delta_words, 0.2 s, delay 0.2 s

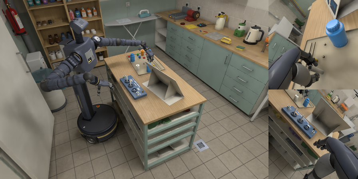R -277 837 1022, 0 100 0, 78 0 63, 96, tips 15 -12 123, 21 106 124, 4 106 125, -13 107 122, -28 104 102. L 139 1020 1794, 0 100 0, -80 0 60, 16, tips 15 -29 124, 24 -62 125, 7 -60 125, -10 -40 66, -21 -39 60. Base. Camera 1930, -3 63 78, 100 5 0

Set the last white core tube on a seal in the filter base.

R right 0t500500500 L up 13 close 16t500494500i500508500m500509500r500500500l500500500 B500500500
